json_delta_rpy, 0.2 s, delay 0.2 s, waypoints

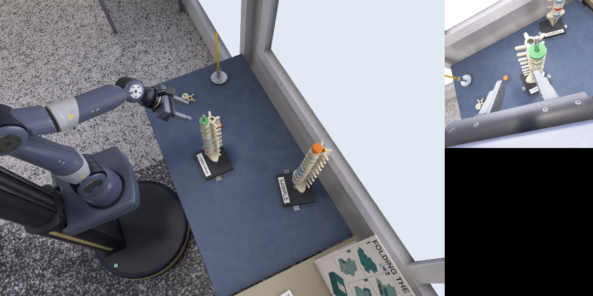R 461 58 409, 63 -13 -77, -20 -98 0, 55. Base. Camera 382 -516 1287, 14 40 -91, 92 -40 -3

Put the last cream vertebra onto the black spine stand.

{"arm": {"position": {"x": -6.5, "y": 46.0, "z": -30.0}, "rotation": {"roll": 0.2, "pitch": 1.3, "yaw": -5.3}}, "base": {"forward": 0.1, "left": 0.0, "turn_left": 0.0}}
